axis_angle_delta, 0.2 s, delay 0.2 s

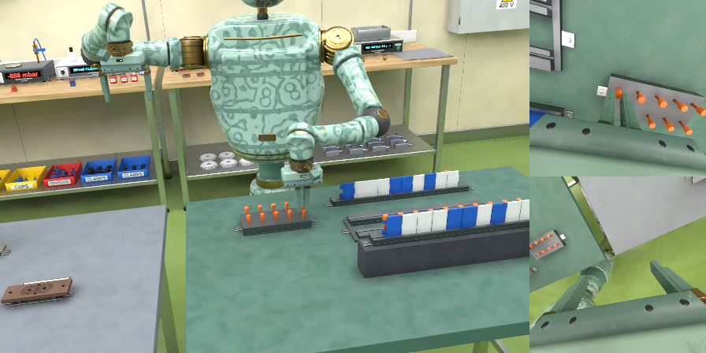R 383 -370 1239, 0 0 -100, 0 -100 0, 110. L 450 113 911, 1 0 -100, 20 -98 0, 10. Camera 1748 113 1590, -91 -7 -41, -6 100 -6

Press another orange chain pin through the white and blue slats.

right position: 0.0 0.0 0.0; rotation: -0.06 -0.02 -1.00 0.1
left position: -0.2 0.6 5.9; rotation: -0.41 -0.85 0.34 0.1; gripper: 0.0
